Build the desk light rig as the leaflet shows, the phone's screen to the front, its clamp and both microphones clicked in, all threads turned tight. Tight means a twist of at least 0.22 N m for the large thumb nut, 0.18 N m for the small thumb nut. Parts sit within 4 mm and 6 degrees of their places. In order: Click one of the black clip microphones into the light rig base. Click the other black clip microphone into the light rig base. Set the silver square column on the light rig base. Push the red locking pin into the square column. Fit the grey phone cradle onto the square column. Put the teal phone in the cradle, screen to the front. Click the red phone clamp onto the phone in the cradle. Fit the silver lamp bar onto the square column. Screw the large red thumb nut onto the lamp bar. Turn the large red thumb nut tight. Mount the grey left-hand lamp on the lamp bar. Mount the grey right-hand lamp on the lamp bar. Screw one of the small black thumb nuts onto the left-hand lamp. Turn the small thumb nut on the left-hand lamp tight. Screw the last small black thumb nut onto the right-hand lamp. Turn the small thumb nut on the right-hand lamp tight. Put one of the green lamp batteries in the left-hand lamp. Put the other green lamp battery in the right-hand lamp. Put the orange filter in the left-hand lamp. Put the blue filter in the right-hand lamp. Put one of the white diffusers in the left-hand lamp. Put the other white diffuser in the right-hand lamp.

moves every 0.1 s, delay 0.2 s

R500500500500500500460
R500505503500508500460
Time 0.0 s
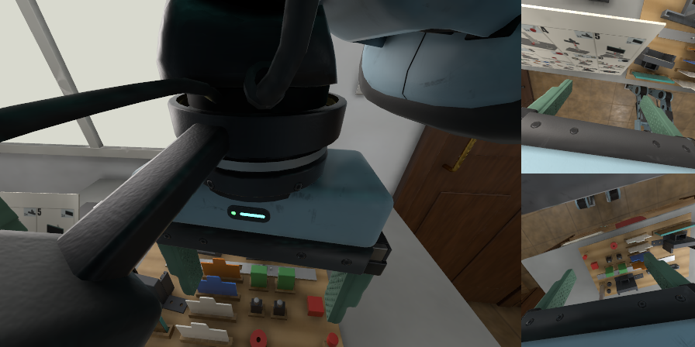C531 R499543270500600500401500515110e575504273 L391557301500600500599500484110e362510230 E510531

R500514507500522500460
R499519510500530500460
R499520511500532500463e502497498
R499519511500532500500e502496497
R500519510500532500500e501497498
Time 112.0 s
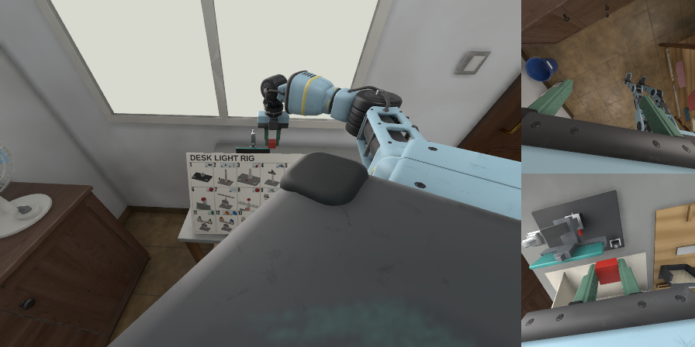C543 R506607409499600496600501500032e562550356 L361558192500600500566500575110e405510129 E451543

R476500509
R488504504
R496506502
hold
hold
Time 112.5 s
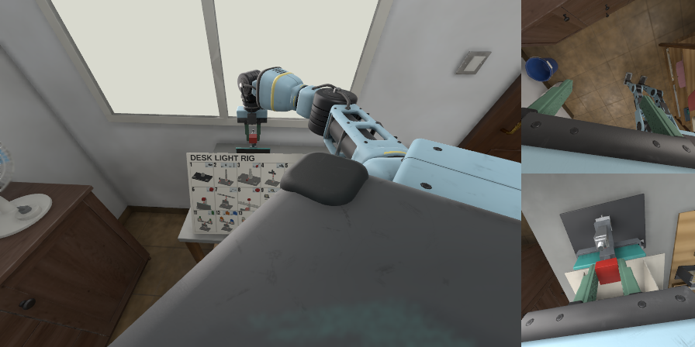C543 R490606414500600496600500501032e541550358 L361559192500600500566500575110e406510129 E451543

hold
R500504497503501500500
R500508495506502500500
R500509496
R500507499
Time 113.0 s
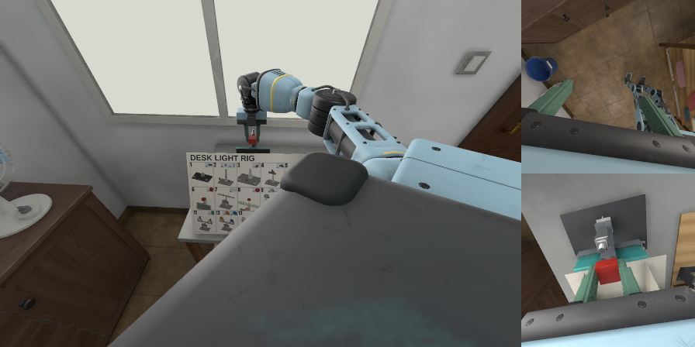C543 R489608414500600498600500500032e543551358 L361559192500600500566500575110e406510129 E451543

R499506500
R499505500
hold
hold
hold
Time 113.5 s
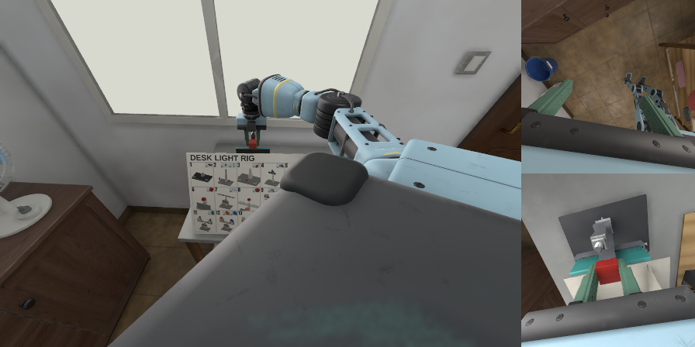C543 R489611413500600501600500499032e545553358 L361559192500600500566500575110e405510129 E451543

R500504500
R500508500
R500508500
R500506500
R501508500
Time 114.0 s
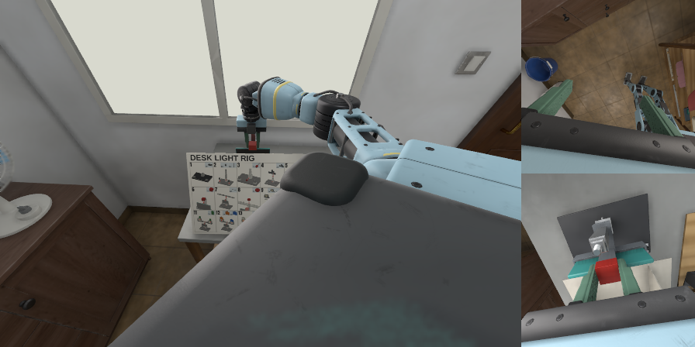C543 R489613413500600501600500499032e545553358 L361559192500600500566500575110e405510129 E451543

R501510501
hold
hold
hold
R501506501
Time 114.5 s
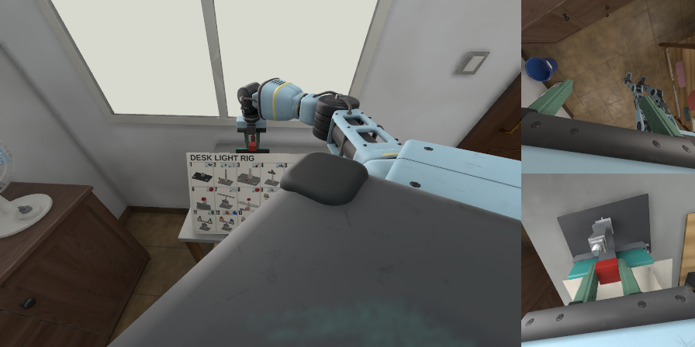C543 R489614413500600502600500499032e544554359 L360559192500600500566500575110e405510130 E451543

R501503501
R500500500
R500499500
R500498500
hold
hold
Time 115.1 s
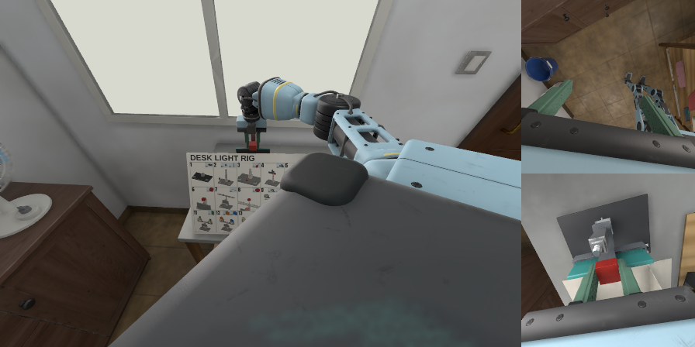C543 R490614413500600501600500499032e545553358 L361558192500600500566500575110e405510129 E451543

R500499499500500500512
hold
hold
hold
hold
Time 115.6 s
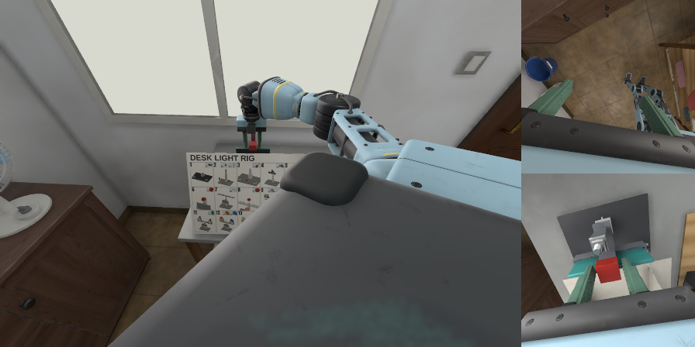C543 R489613413500600501600500499044e545553358 L361558192500600500566500575110e405510129 E451543

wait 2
R500500500
hold
R501492500
R503477499500499500500
R513474495500494500500
R528487490500488500500
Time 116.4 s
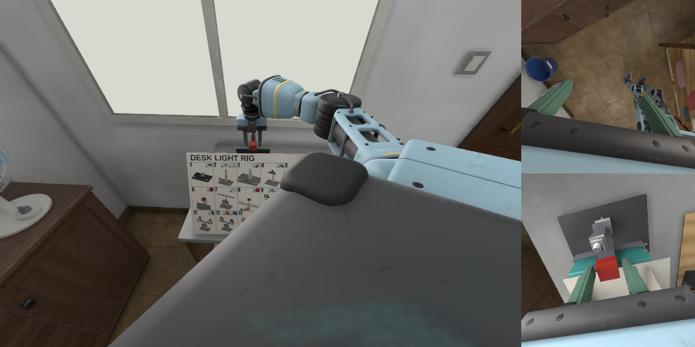C543 R490611413500600501600500499044e545553358 L361558192500600500566500575110e405510129 E451543

R539499487500484500500
R542504486499482500500
R541505486499482500500
R541506486499482500500
R541506486499482500503
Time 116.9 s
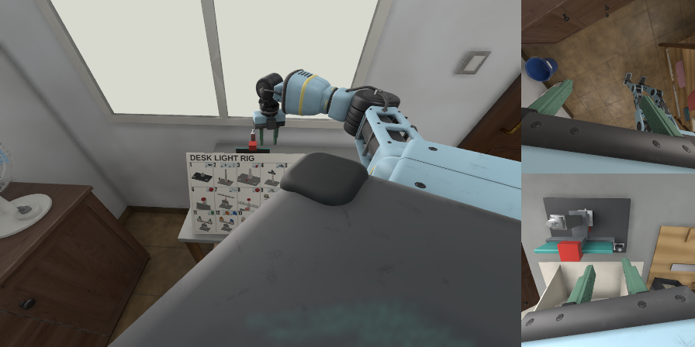C543 R507606407500600501597500525044e564550356 L361558192500600500566500575110e405510129 E451543

R541506486499483500500
R541506486500483500500
R541506486500482500500
R541506486499482500500
R541507486499482499500
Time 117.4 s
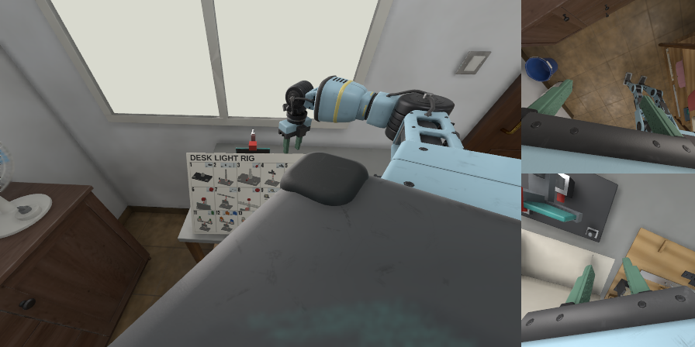C543 R530609399499600501582500557047e585549347 L361558192500600500566500575110e405510129 E451543

R541512486499482499500
R541518485499483500500e525498478
R541522486500483500500e523498477
R541523486500482500500
R542524485499482499500
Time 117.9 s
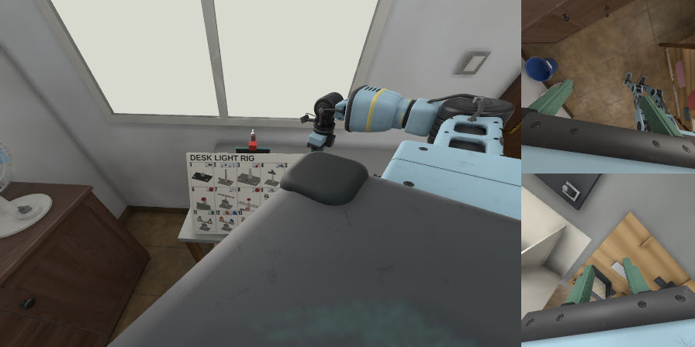C543 R553616392499600500559500581047e601546335 L360559192500600500566500575110e405510130 E451543

R541523486500482500500
R541524486500482500500
R542523486500482500500e512498483
R540523486500483500500e511500484
R537524487500484500500e508501488
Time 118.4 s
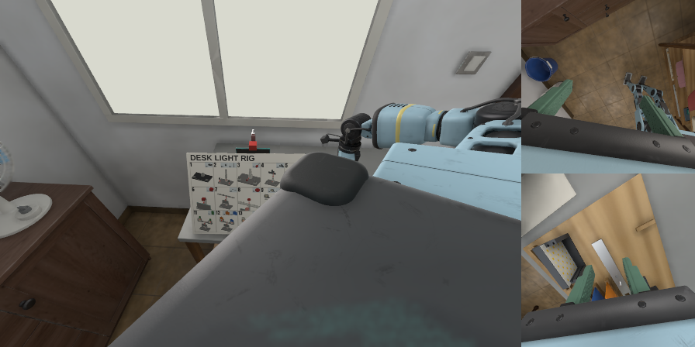C543 R577630384500600500527500596047e611543324 L361558192500600500566500575110e405510129 E451543

R528524490500488500500
R516522495500494500500
R506517498500497499500
R502512499
R500507500500500500500
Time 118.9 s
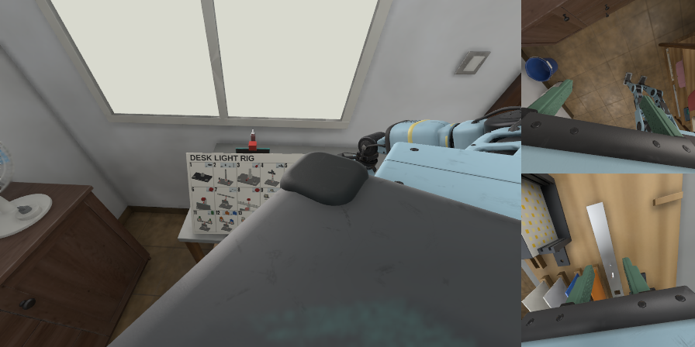C543 R591643380500600500506500600047e614544319 L360559192500600500566500575110e405510130 E451543

hold
hold
R500500500
hold
R501507499
R501519498500500501500
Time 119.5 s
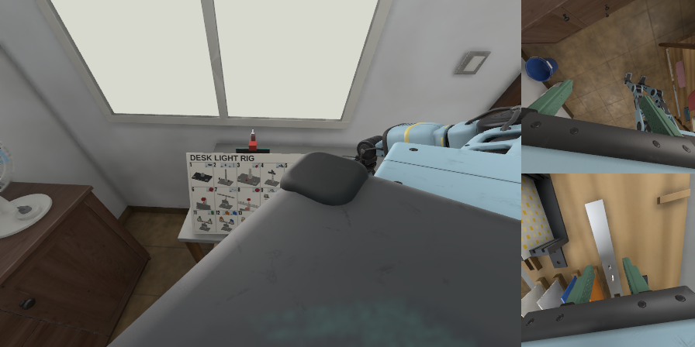C543 R591645380500600500505500600047e613544321 L360559192500600500566500575110e405510130 E451543

R501525499
R500523500
R500518500
R500512500
R500507500
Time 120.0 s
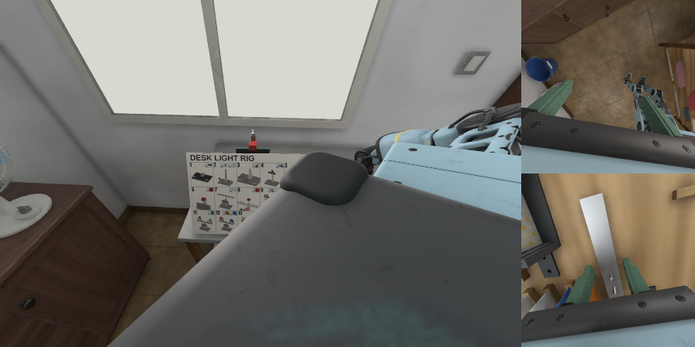C543 R592656379499600500505500600047e610546325 L360559192500600500566500575110e405510130 E451543

hold
R500501500
R500501500500500500460
R500501500500500500460
R500501500500500500463
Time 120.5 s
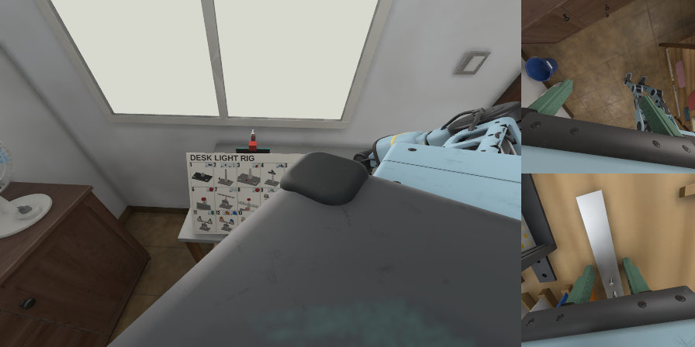C543 R592658379499600500506500600045e608547328 L360559192500600500566500575110e405510130 E451543

hold
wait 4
R494500501
R488500501e499503501
R485500502
R484499502
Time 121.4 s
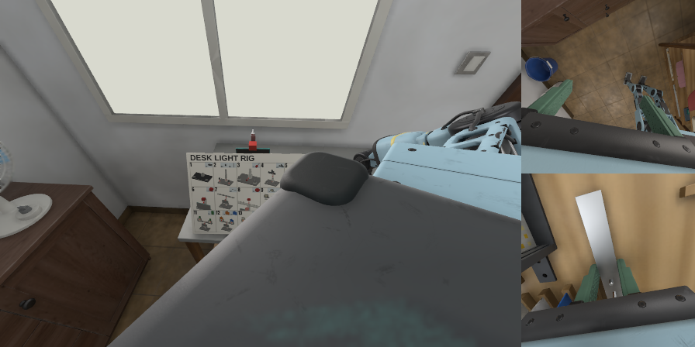C543 R591658379499600500506500600030e608547328 L360559192500600500566500575110e405510130 E451543

R483499502
R484500502
R483500501
R482499501
R482499502
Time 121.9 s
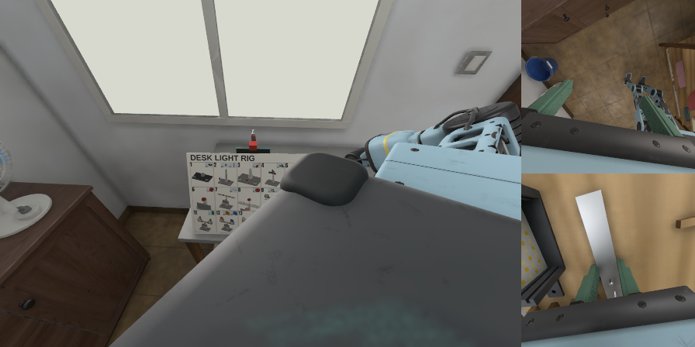C543 R583658380500600500506500600030e606548330 L361558192500600500566500575110e406510129 E451543

R483499502
R483499502
R483499502
R484500502
R487500501
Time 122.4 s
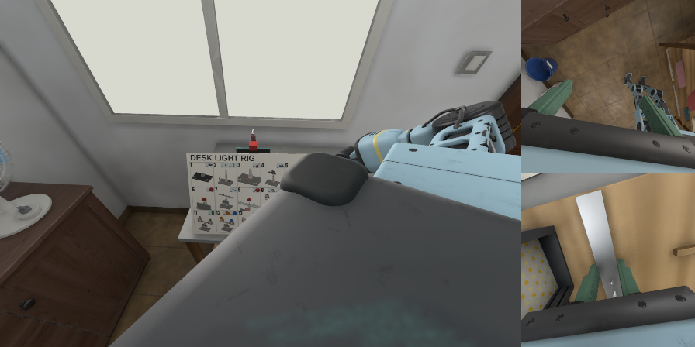C543 R573657380499600500506500600030e603549333 L361558192500600500566500575110e406510129 E451543

R490500501
R492500501
R495500501
hold
hold
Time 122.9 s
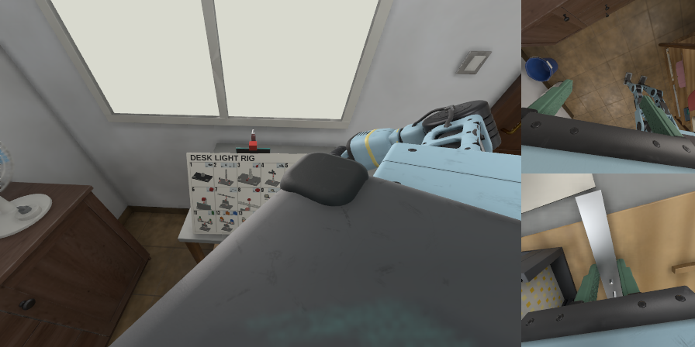C543 R566658381499600500506500600030e600550336 L361558192500600500566500575110e406510129 E451543

hold
R500500500500500500510
R500500500500500500507
hold
hold
hold
